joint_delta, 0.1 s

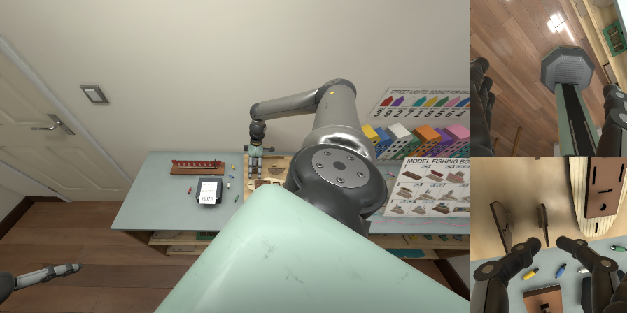R joints 86 82 -117 90 -63 8 -29, 361 -541 80, -10 13 -99, -59 79 16, 17, tips 0 -18 145, 23 102 129, 0 17 146, -23 102 129. L joints 125 45 -122 127 -71 16 -103, 432 222 303, 0 0 -100, 0 -100 0, 126, tips 0 76 145, 23 -74 147, 0 -74 147, -23 -74 147. Torso joints 839. Base. Head -51 49. Camera 103 -62 763, 41 -51 -75, -78 -63 0

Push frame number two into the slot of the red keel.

R507484457487537507504491t500505500i500499501m500495500r500500500 L498500499500501497500500 T502 B500500500 E501500
